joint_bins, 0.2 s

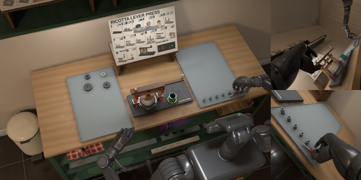R joints 51 75 -77 82 97 -34 -19, 439 -474 49, -10 1 -100, 95 31 -9, 13, tips 15 27 124, 15 67 125, 6 44 74, -10 41 66, -22 39 59. L joints -18 35 15 97 144 -68 -122, 359 280 168, 67 -65 -36, 2 50 -87, 16, tips 15 -25 124, 15 -69 126, 7 -44 74, -10 -40 66, -22 -39 59. Torso joints 368. Base. Camera -263 500 1708, 48 -19 -86, -35 -94 1

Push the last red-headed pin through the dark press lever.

123 124 128 122 131 133 123 35 128 128 128 128 128 128 128 128 128 128 128 128 128 128 128 128 128 128 128 128 128 128 41 128 128 128 128 128 128 128 128 128 128 128 128 128 128 128 128 128 128 128
